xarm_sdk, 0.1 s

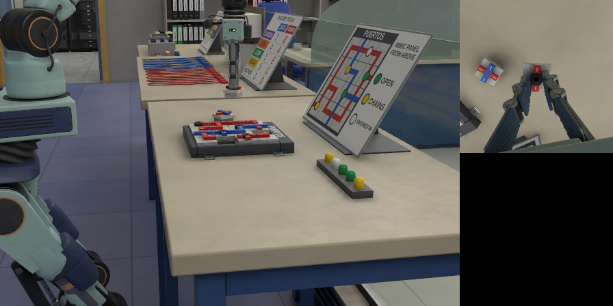R 611 162 954, -1 1 -100, 51 86 0, 20. Base. Camera -114 -1401 1217, 40 88 -27, 91 -42 0
arm.set_servo_cartesian([611.3, 161.7, 953.9, 179.8, -0.5, 149.3])
arm.set_gripper_position(126)
base.move(0.0, 0.0, 0.0)

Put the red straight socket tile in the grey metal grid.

arm.set_servo_cartesian([598.2, 105.6, 954.3, 180.0, -0.6, 140.8])
arm.set_gripper_position(58)
